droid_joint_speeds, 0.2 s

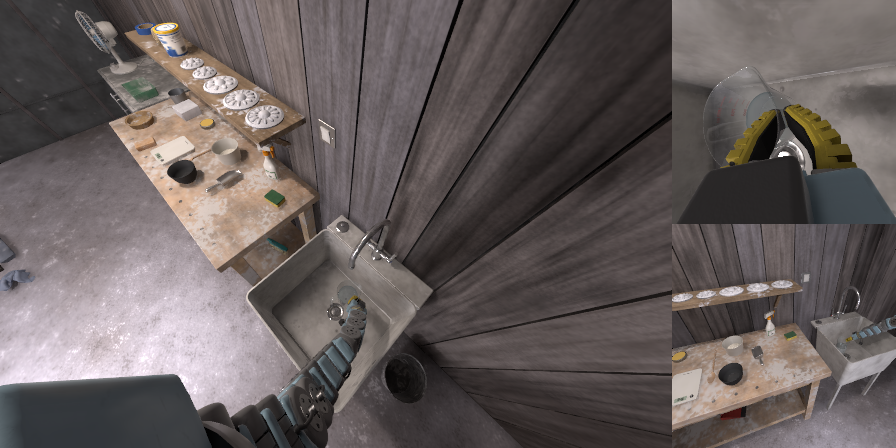R joints -16 4 -3 7 61 -7 -67, 458 268 671, 35 50 -79, 51 -81 -29, 3. Torso joints 491. Base. Camera 248 63 1826, 22 48 -85, 91 -41 0

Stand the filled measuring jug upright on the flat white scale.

[-0.29, -0.08, 0.08, 0.17, -0.73, -0.08, 1.06, 1.00, -0.001, 0.000, 0.000, 0.00]
